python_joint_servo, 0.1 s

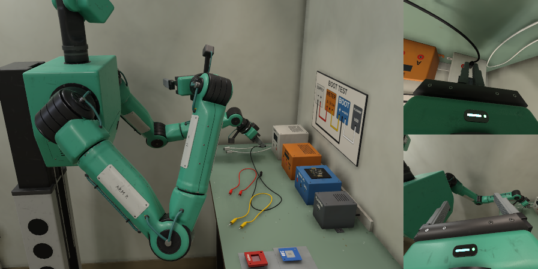R joints 41 21 -6 127 -60 82 -20, 384 -89 1319, -31 95 -7, 95 31 -1, 110. L joints 27 28 -10 83 18 -65 18, 750 439 889, 66 14 -74, -20 98 0, 9. Torso joints 708. Base. Camera 364 -1129 1530, 6 94 -34, 100 -7 -2
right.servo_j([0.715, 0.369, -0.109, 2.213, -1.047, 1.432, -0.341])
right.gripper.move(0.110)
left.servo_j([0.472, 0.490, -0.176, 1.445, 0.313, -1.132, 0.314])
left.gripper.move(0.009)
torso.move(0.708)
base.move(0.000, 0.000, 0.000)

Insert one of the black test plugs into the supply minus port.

left.servo_j([0.490, 0.558, -0.178, 1.361, 0.513, -1.047, 0.103])
left.gripper.move(0.000)
